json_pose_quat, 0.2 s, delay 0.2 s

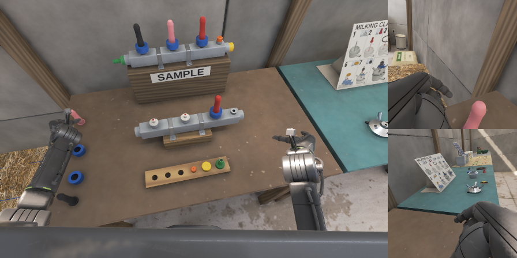R 431 -310 186, 73 16 -67, 21 -98 0, 60, tips 13 -11 103, 13 88 104, 5 37 62, -9 33 55, -18 32 51. L 551 527 79, 76 4 -64, 5 -100 0, 43, tips 13 -1 105, 13 -78 105, 5 -37 62, -8 -34 56, -18 -33 50. Base. Head 1 58. Camera 121 2 711, 53 1 -85, 1 -100 0
{"right": {"position": [0.431, -0.310, 0.186], "rotation": [0.043, -0.909, -0.095, -0.404], "gripper": 0.060, "thumb": [0.013, -0.011, 0.103], "index": [0.013, 0.088, 0.104], "middle": [0.005, 0.037, 0.062], "ring": [-0.009, 0.033, 0.055], "little": [-0.018, 0.032, 0.051]}, "left": {"position": [0.551, 0.527, 0.079], "rotation": [0.010, -0.907, -0.023, -0.421], "gripper": 0.043, "thumb": [0.013, -0.001, 0.105], "index": [0.013, -0.078, 0.105], "middle": [0.005, -0.037, 0.062], "ring": [-0.008, -0.034, 0.056], "little": [-0.018, -0.033, 0.050]}, "base": [0.000, 0.000, 0.000], "head": [0.014, 1.010]}

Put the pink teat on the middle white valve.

{"right": {"position": [0.431, -0.310, 0.185], "thumb": [0.013, -0.010, 0.103], "index": [0.013, 0.089, 0.104], "middle": [0.005, 0.036, 0.062], "ring": [-0.009, 0.034, 0.055]}, "left": {"position": [0.570, 0.527, 0.066], "gripper": 0.037, "thumb": [0.013, -0.005, 0.105], "index": [0.013, -0.072, 0.105]}}
